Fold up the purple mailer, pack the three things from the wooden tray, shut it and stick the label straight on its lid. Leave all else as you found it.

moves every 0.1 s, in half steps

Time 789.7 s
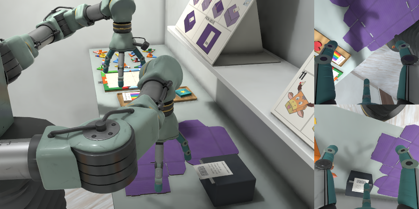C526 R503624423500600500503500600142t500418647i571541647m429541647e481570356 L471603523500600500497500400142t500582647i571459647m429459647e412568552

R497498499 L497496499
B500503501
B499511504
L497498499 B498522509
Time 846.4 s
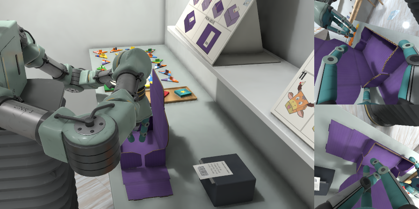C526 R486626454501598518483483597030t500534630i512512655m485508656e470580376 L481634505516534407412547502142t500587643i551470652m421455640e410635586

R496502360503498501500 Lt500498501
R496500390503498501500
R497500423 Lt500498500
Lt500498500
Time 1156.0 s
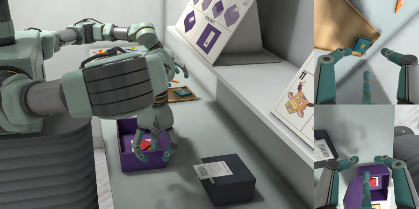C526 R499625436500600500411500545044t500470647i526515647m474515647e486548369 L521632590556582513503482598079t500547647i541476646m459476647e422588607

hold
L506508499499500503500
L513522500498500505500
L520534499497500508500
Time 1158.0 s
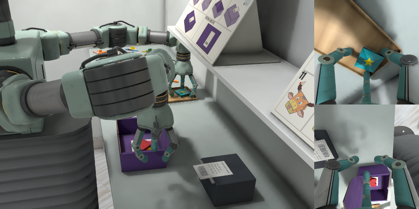C526 R499625436500600500411500545044t500470647i526515647m474515647e486548369 L527649591500600500509500600079t500547647i541476646m459476647e456585585

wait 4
L496498497
hold
hold
hold
L496496497t500496500i496502500m504502500
Lt500488500i490506500m510506500
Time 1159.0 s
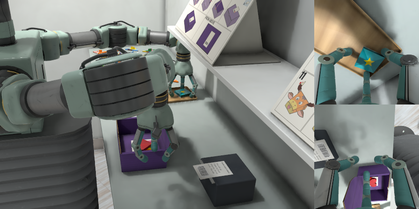C526 R499625436500600500411500545044t500470647i526515647m474515647e486548369 L527650590500600500508500600078t500547647i541476647m459477647e456586585

Lt500488500i490506500m510506500
Lt500488500i490506500m510506500
Lt500499500i493504500m501501500
Lt500497499i498501499m504505499
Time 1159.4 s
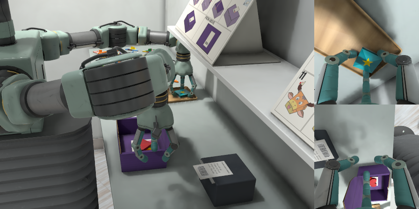C526 R499625436500600500411500545044t500470647i526515647m474515647e486548369 L527649590500600500508500600058t500537647i529483647m466478647e456585585

Lt500494498i496503498m509508497
L497498499t500490497i494504497m512509496
hold
Lt500489497i493503498m511511496
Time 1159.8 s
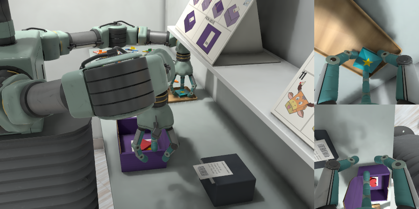C526 R499625436500600500411500545044t500470647i526515647m474515647e486548369 L527650590500600500508500600055t500537646i527485645m468479646e456586585

Lm511511497
hold
hold
L496494497502500495500
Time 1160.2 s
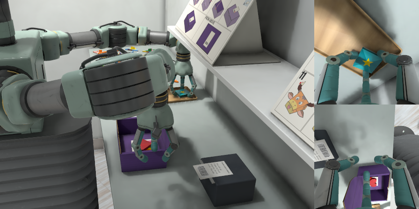C526 R499625436500600500411500545044t500470647i526515647m474515647e486548369 L527650590500600500508500600055t500537646i526485645m468479647e456586585

L495492498503500489500m511512497
L493488499505500479500
L490484498506500472500
L487478497508500462500
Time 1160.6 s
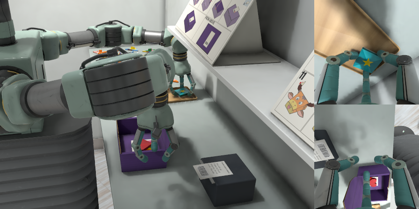C526 R499625436500600500411500545044t500470647i526515647m474515647e486548369 L526648590510599503508496600055t500537646i526484645m467479647e450586590

L487474496510500454500
L487470496511500452500i495503499m511513496
L486464494511500452500
L482460491508500458500e425508543
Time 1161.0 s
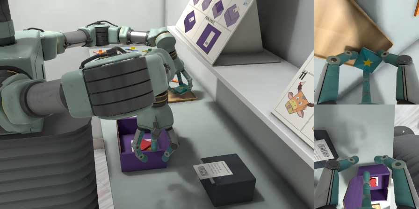C526 R499625436500600500411500545044t500470647i526515647m474515647e486548369 L525644590534593509506488599055t500537646i526484645m467480647e437589600

L474458489507500465500e435500535
L455458482503502480500
L434460473501502497500
L411462462495502516500
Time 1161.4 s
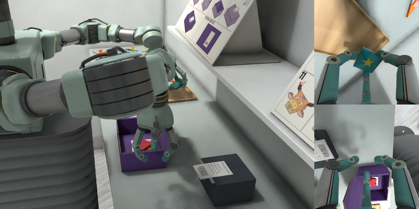C526 R499625436500600500411500545044t500470647i526515647m474515647e486548369 L519638587544589510506486599055t500537646i526485645m467480647e427588605

L395466453492502533500
L384470445491504543500
L381472437491504547500
L383472425491506545500
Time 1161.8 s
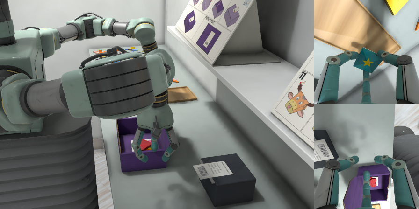C526 R499625436500600500411500545044t500470647i526515647m474515647e486548369 L501634579525597505509492599055t500537646i526485645m467480647e423582607

L390472412491508540500
L400472396494510532500
L411472384495512525500
L419472373497512517500
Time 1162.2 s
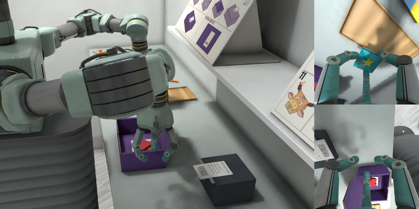C526 R499625436500600500411500545044t500470647i526515647m474515647e486548369 L486630563509600501515497599055t500537646i526485645m467480647e425579606

L426470367498512514500
L431470365499514512500e569482465
L435472365498514510500e580484455
L448478363497514508500e593490441
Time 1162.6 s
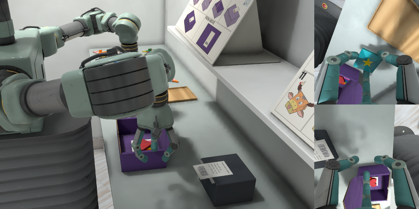C526 R499625436500600500411500545044t500470647i526515647m474515647e486548369 L475626543504600501522498597055t500537646i526485645m467480647e434576602

L463482362499512507500e607496428
L485488360498510505500e615498412
L506494358499510503500i496502499m511513496e620504396
L526500357500508500500e616502385
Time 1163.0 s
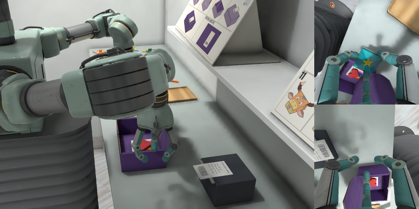C526 R499625436500600500411500545044t500470647i526515647m474515647e486548369 L473625521501600500528499596055t500537646i526484645m467480647e451575590

L539504357499508498500e609504375
L547508355e599504369
L549508358498506496500e587504366
L545508369498506496500e571508376
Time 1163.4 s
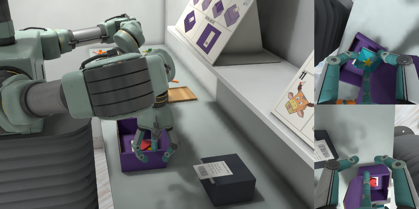C526 R500625436500600500411500545044t500470647i526515647m474515647e486548369 L481626499502600501531499595055t500537646i526484645m466480647e468575570

L540506385500506496500
L531504410
L520502434499504498500
L511500461i497503499
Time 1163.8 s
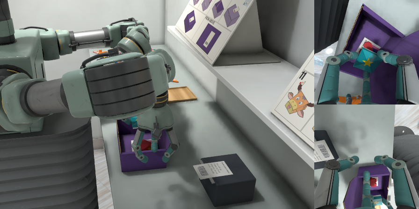C526 R500625436500600500411500545044t500470647i526515647m474515647e486547369 L486627485503600501533498594055t500537646i526484645m466480647e475576554

L504500482499502498500
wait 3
L498496501
hold
L501500502
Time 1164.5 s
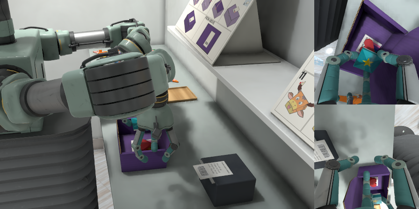C526 R500625436500600500411500545044t500470647i526515647m474515647e486547369 L487627483504600501534498594055t500537646i526485645m467480647e476576552

L504508503
L509520504
L513532504
L513542504
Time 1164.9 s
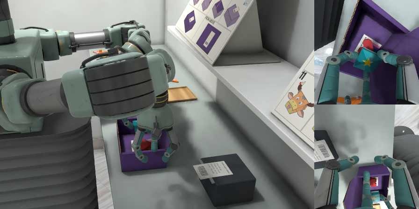C526 R500625436500600500411500545044t500470647i526515647m474515647e486547369 L488630484503600501534498594055t500537646i526485645m467480647e476577552

L510552502
L504554503
L501552502
L498542501
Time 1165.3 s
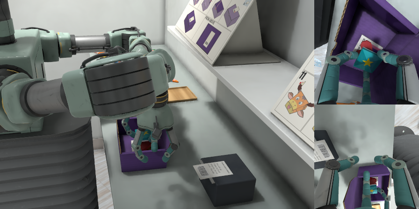C526 R500625436500600500411500545044t500470647i526515647m474515647e486547369 L489639484503600501534498594055t500537646i526485645m467480647e476583552

L498532501
L498524501
L498516501
hold
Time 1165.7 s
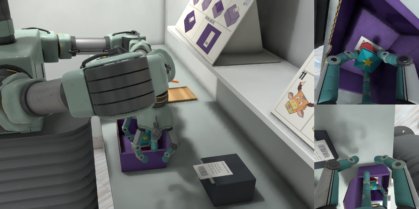C526 R500625436500600500411500545044t500470647i526515647m474515647e486547369 L490643484504600501534498594055t500537646i526485645m467480647e476586552

hold
L496500502i498503500
hold
hold
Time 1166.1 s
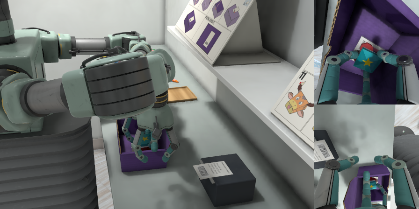C526 R500625436500600500411500545044t500470647i526515647m474515647e486547369 L489643484504600501534498594055t500537646i526485646m467480647e476587552

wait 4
L499498503
hold
hold
hold
Lt500492498i498502499m509509497
Lt500497500i499501500m503503500
Lt500501500i501500500m499500500
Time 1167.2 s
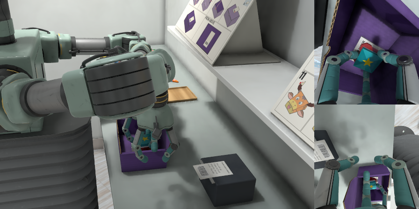C526 R500625436500600500411500545044t500470647i526515647m474515647e486547369 L490644484504600501534498594056t500538647i527485646m466479647e476587553

Lt500502500i502499500m498499500
Lt500503500i503498500m497499500
Lt500504500i504497500m496498500
Lt500504500i509495501
Lt500502500m499500500
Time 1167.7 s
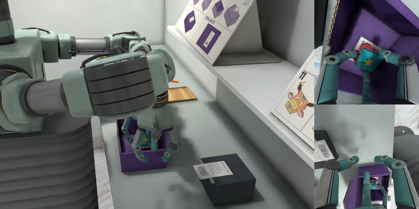C526 R500625436500600500411500545044t500470647i526515647m474515647e486547369 L490644484504600501534498594066t500543647i531482646m462477647e476587553

Li506497500
hold
L496496502
L496488502
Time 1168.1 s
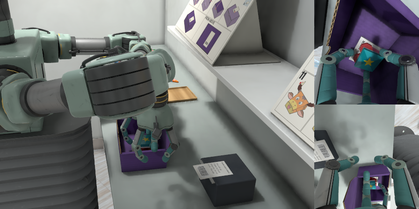C526 R500625436500600500411500545044t500470647i526515647m474515647e486547369 L489643484504600501534498594071t500543647i537479647m462478647e476587553

L496478502
L498462501
L498446501
L494428501
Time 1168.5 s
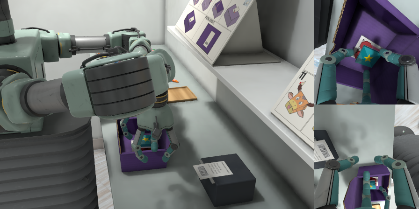C526 R500625436500600500411500545044t500470647i526515647m474515647e486547369 L489638484504600500534498594071t500543647i537479646m462478647e476584553

L488416499
L474406498
L463406494
L459420494
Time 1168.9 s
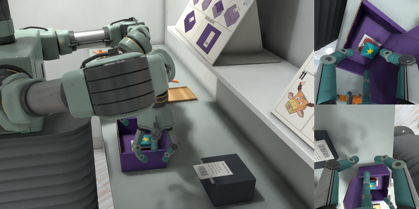C526 R500625436500600500411500545044t500470647i526515647m474515647e486547369 L486624483504600500534498594071t500543647i537479646m462478647e476575552

L461438495
L474462498
L484480499
hold
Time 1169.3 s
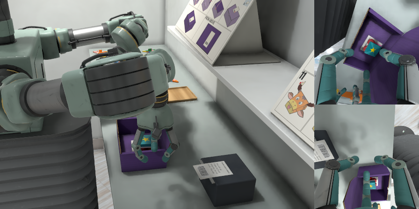C526 R499625436500600500411500545044t500470647i526515647m474515647e486547369 L482618483504600501534498594071t500543647i537479646m462478647e476570551

hold
hold
B499500499
B490500495
B476500488
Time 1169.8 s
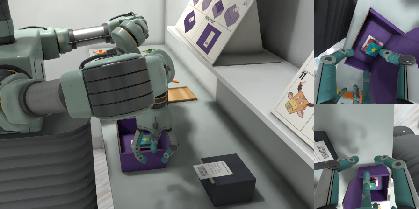C526 R498625435499600500411499546044t500470647i526515647m474515647e485547368 L481619482503600500535499594071t500543647i537479646m462478647e475570551

B463501481
B459501479
B465500483
B481500491
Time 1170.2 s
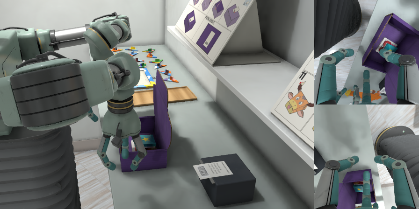C526 R479624425501600501413500550044t500470647i526515647m474515647e465547360 L464617473505600501540498592071t500543647i537479646m462478647e465569543

hold
hold
hold
hold
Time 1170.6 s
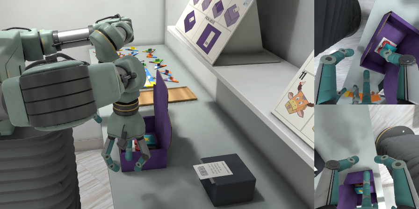C526 R482625426499600500414499550044t500470647i526515647m474515647e464548361 L468619474503600500539499592071t500543647i537479646m462478647e464570543

hold
hold
hold
hold
